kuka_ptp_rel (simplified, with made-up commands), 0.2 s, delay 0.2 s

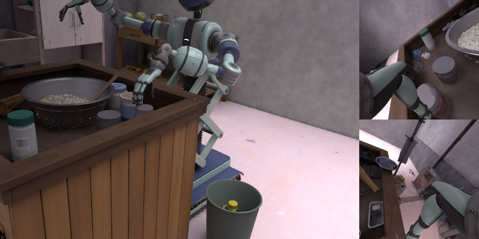R joints 106 74 -69 95 -120 101 -131, 520 -537 1116, 7 -7 -100, 77 -63 10, 96, tips 15 -12 123, 21 106 124, 4 106 125, -13 107 122. L joints 72 41 -57 89 47 -82 44, 678 260 902, 3 1 -100, -99 -11 -3, 92, tips 15 7 124, 21 -99 125, 4 -101 125, -13 -101 122. Torso joints 281. Camera 1593 1252 1386, -70 -60 -39, -67 74 7

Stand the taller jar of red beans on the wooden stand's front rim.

L: PTP_REL {A1 -1.25, A2 0.00, A3 -0.25, A4 -0.04, A5 -0.85, A6 1.15, A7 0.38}
L: GRIP(90.9)
L: SET_thumb({thumb_x 0.0, thumb_y 4.6, thumb_z -0.6})
L: SET_index({index_x 0.0, index_y -2.5, index_z -0.4})
